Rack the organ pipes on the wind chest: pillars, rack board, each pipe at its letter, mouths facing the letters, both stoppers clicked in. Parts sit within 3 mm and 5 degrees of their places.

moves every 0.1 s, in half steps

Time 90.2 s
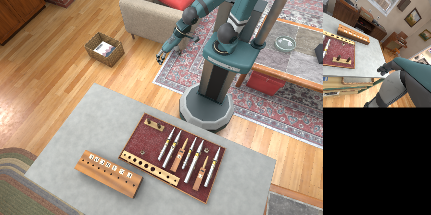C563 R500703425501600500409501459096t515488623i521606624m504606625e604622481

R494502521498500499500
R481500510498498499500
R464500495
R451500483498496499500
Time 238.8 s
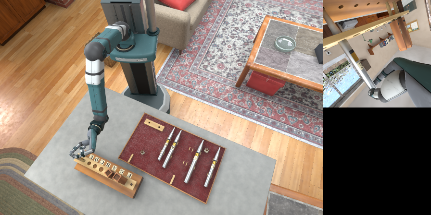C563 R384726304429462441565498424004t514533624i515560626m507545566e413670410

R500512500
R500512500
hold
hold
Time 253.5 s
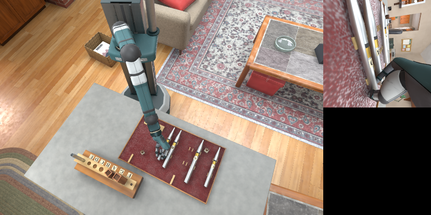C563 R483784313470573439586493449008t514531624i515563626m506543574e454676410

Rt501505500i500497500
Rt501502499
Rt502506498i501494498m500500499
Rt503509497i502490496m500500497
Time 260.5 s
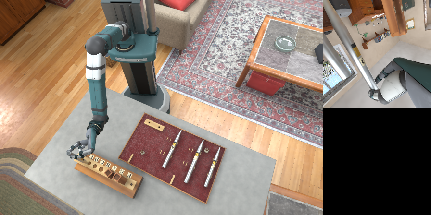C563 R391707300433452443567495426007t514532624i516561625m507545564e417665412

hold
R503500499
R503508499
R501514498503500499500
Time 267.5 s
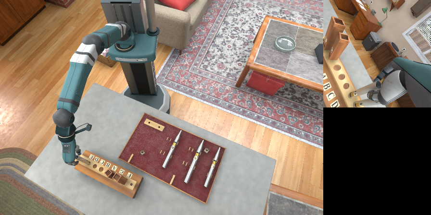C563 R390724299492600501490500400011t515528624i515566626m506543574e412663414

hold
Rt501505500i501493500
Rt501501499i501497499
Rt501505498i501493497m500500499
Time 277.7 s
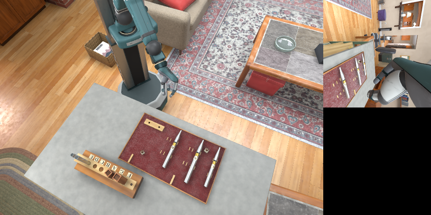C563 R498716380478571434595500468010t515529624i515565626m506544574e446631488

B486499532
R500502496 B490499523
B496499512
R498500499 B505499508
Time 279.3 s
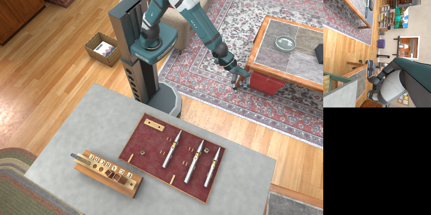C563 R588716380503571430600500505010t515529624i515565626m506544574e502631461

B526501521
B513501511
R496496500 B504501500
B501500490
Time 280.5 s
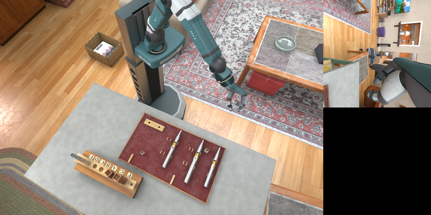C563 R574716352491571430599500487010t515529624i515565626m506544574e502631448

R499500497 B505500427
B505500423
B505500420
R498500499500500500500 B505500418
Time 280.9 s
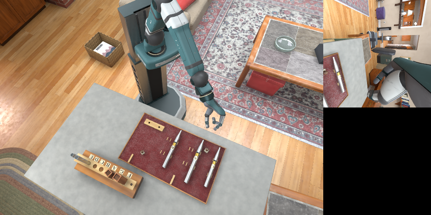C563 R547716332477571434595500468010t515529624i515565626m506544574e494631439

R498500499 B505500416
B506500416
B506500415
B505500416
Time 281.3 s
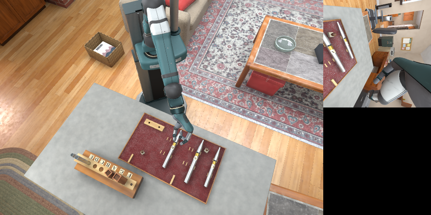C563 R503716314460571443582500443010t515529624i515565626m506544574e483631433

B505500418
B505500422
R500500500 B505500425
B505500430
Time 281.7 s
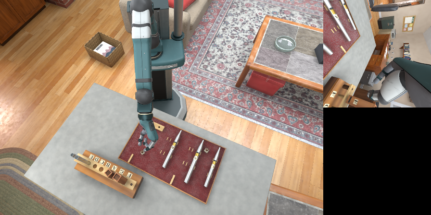C563 R463716310447571454566500425010t515529624i515565626m506544574e471631430

B505500436
R500500500 B504500442
B503500448
R502498501 B503500455
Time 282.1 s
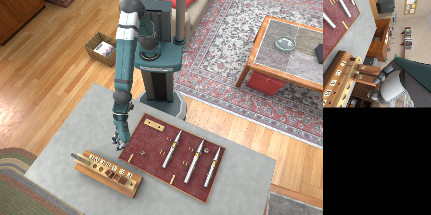C563 R433717312440571464552500415010t515529624i515565626m506544574e462631429

B503500463
B502500472
B501500480
R502500501 B501500489
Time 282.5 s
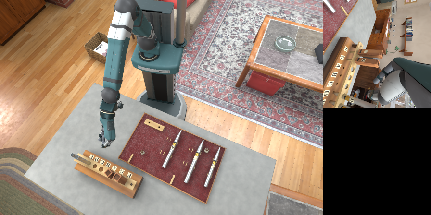C563 R419716315437571469545500411010t515529624i515565626m506544574e457631429

hold
hold
hold
hold
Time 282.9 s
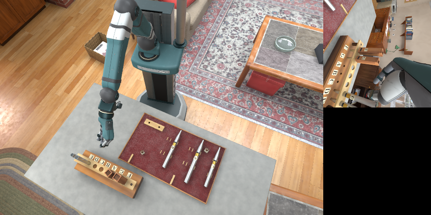C563 R417716316437571469544500410010t515529624i515565626m506544574e457631429

R519508494500496500500t500497500i499503500 B500500500
R545516487501492498500
R572524480503488499500i500502500
R590530472503484497500
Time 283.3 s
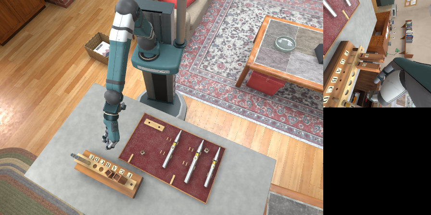C563 R425719313439572467548501413014t515526624i515567626m506544574e458632427

R604538469503482497500
R615540467503480497500
R620540466503480497500
R622540465503480497500
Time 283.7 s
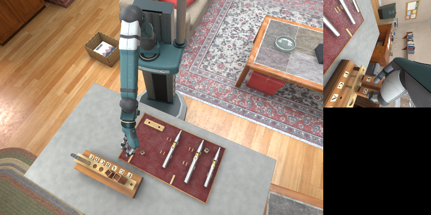C563 R448728306446574461560502420014t515526624i515567626m506544574e463635420

R620542464503480497500
R620542466503482497500
R622540467503482497500
R622540467503482497500
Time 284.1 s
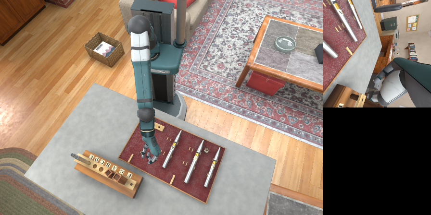C563 R473737298453576456571503429014t515526624i515567626m506544574e471641411

R622542465503482497500
R622542465503482497500
R622540467503484499500
R622540467503484499500
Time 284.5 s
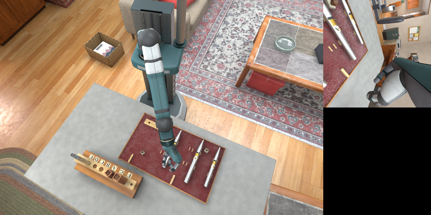C563 R498746291459578453579504439014t515526624i515567626m506544574e480651402

R622540467503484497500
R622540467503486497500
R620540466503486499500
R617540468503486499500
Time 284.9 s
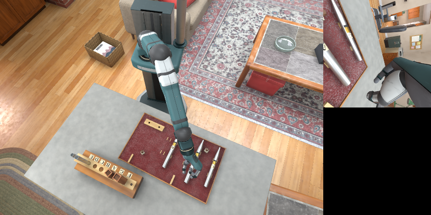C563 R523754283465580451585505447014t515526624i515567626m506544574e491665394

R610536469503488499500
R596532472503490499500
R572524480501494498500
R550516487499496497500
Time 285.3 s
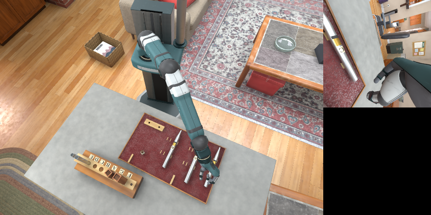C563 R541761278469581451588506453014t515526624i515567626m506544574e499682389

R526506495
R511502500500498500500
hold
hold
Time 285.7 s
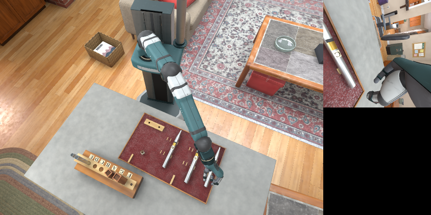C563 R546762277470582451589506455014t515526624i515567626m506544574e501686389

R500516500
R500534500
R502550501
R503556499498500499500
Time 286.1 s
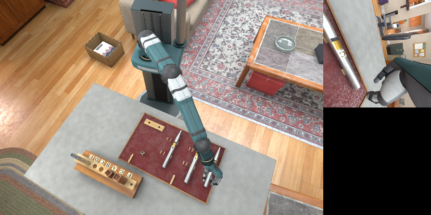C563 R546769277470582451589506455014t515526624i515567626m506544574e501690388

R502554501
R500544500
R500534500
R499530502
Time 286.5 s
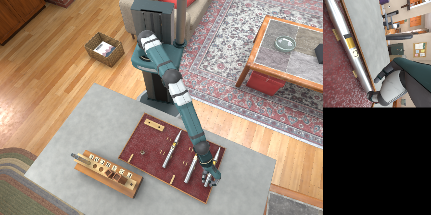C563 R546779277470581450589505455014t515526624i515567626m506544574e502697387

R499526502
R500524500
R500514500
hold
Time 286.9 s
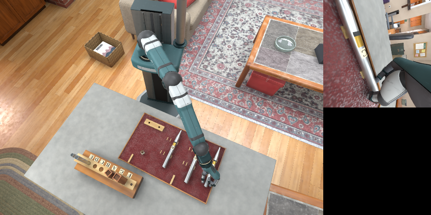C563 R546783277470581450589505455014t515526624i515567626m506544574e502700387

hold
R500500500
Rt500506500i500495500
hold
Ri500494500
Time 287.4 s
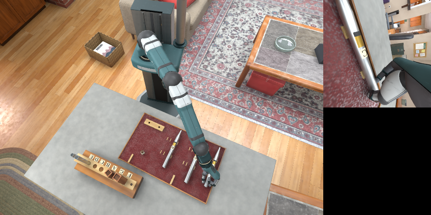C563 R546783277470581450589505455009t515530624i515564626m506544574e502700387

Rt501500500
Rt501503499i501495499
Rt501508498i501492497m500500497
Rt501512497i502490497
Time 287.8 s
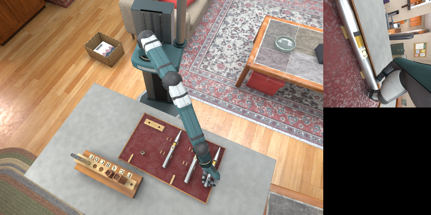C563 R546783277470581450589505455008t515530624i516562626m506544574e502700387

Rm500500497
Ri502490497m500500497
Rm500500497
Rm500500497
R500498500
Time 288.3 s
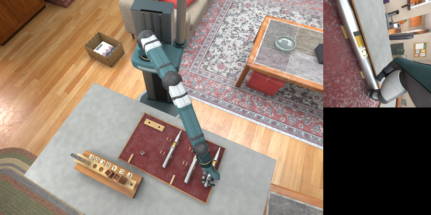C563 R546783277470581450589505455007t515531624i516562626m507544568e502700387

R500490500m500500497
R500476500
R501462503
R501452503499500497500i501490497m500500497
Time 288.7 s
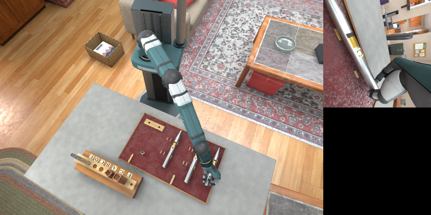C563 R546778277470581450589505455007t515531624i516562626m507544566e502697387

R502438507493500495500
R503426510487498495500
R502424511478494496500
R501434513470492495500
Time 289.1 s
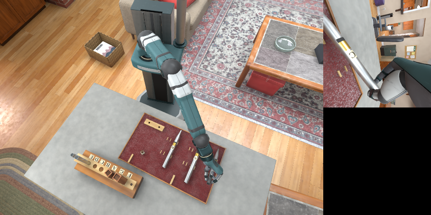C563 R547763278474575439590496457007t515531624i516562626m507544563e501682390

R503444516465490495500
R503450516464490499500
R503454516465490502500
R504456517464490504500
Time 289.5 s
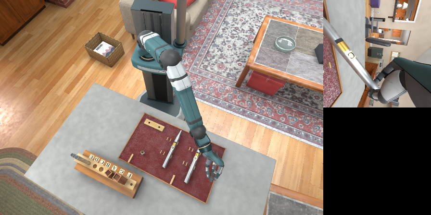C563 R548751281480557420593485466007t515531624i516562626m507544563e500671395

R506458517466490506500
R507458520466490506500
R506462519465492508500
R506464519466492511500
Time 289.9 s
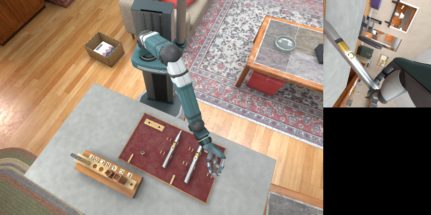C563 R550742285483533407596483477007t515531624i516562626m507544563e501666398

R507468520466494511500
R507470520465494512500
R505470515466496515500
R503470508466498515500
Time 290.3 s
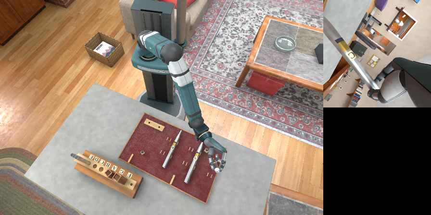C563 R551734288485508401598488484007t515531624i516562625m507544563e502665399

R501468503466500515500
R500466500466502517500
R500466500468502516500
R498468499471504515500
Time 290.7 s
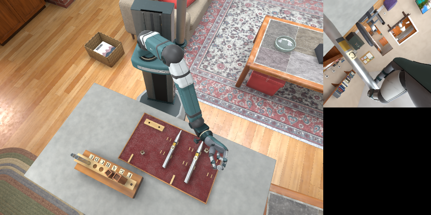C563 R552726289484482403599496484007t515531624i516562626m507544563e503667398

R499474497477504510500
R499482497485502507500
R500490500492502503500
hold
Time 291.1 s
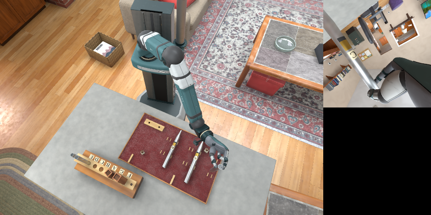C563 R552722289483472405599499483007t515531624i516562626m507544563e503669397

hold
hold
R487494501500502500500
R473488505498504499500
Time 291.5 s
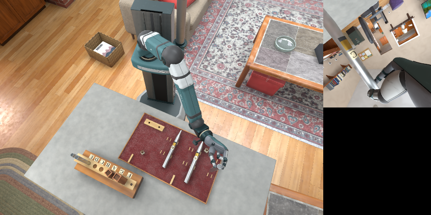C563 R550722289483472406598499482007t515531624i516562626m507544563e503668398

R457480507498506499500
R446474507500506500500
R434470511500508500500
R420464513498510499500
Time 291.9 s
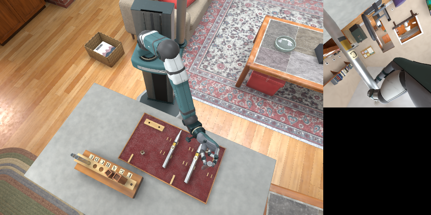C563 R538716291478471407597499477007t515531624i516562625m507544563e498661400

R410460513498512499500
R403458512499514502500
R401456512497514501500
R399456513498516499500
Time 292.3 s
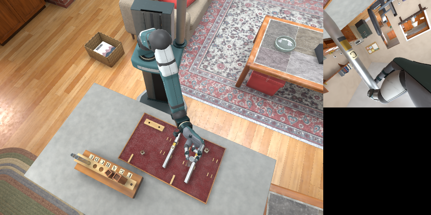C563 R518707294469470410595499468007t515531624i516562626m507544563e490651404

R395464511498516499500
R392474513498516499500
R392484514498518499500
R392490514498518499500
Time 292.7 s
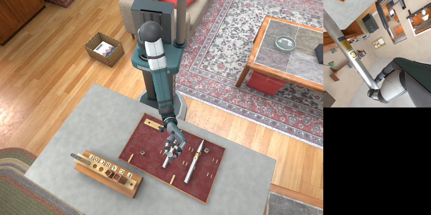C563 R499702297460470414591498458007t515531624i516562626m507544563e481645408

R390494514498518499500
R390496514497518501500
R390496514497520501500
R390494514498520499500
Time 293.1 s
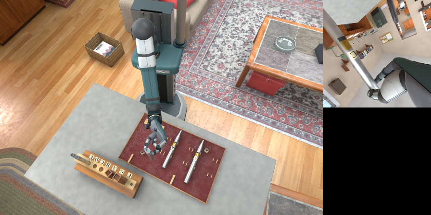C563 R473701301448468421584498445007t515531624i516562626m507544563e473642410

R390494514500520500500
R390496514500520500500
R390494514497520501500
R389496516497520501500
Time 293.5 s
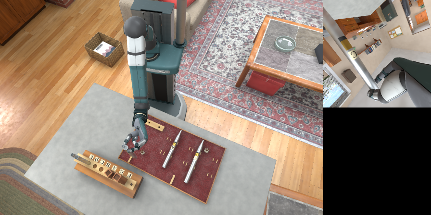C563 R450700304437467429575498434007t515531624i516562626m507544563e466641412

R389496516498520499500
R389494516500520500500
R389494516500520500500
R391496516497520501500
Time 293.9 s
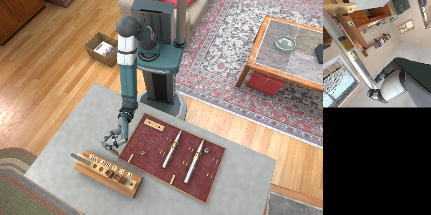C563 R430699308429467438566498425007t515531624i516562626m507544563e458640413

R392496513497520501500
R396496508500518500500
R412498490500514500500
R430502469500510500500
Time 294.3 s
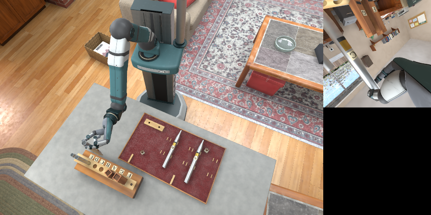C563 R409698309422466448556497417007t515531624i516562625m507544563e451643412

R452506456500506500500
R470508454
R482506463
R489506468
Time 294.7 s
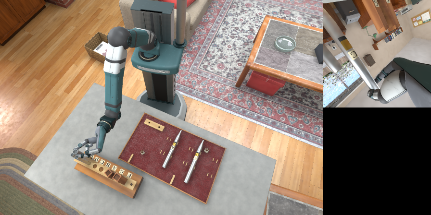C563 R401700299420466450554497416007t515531624i516562626m507544563e448648407

R491508473
R493510478
R496508488
hold
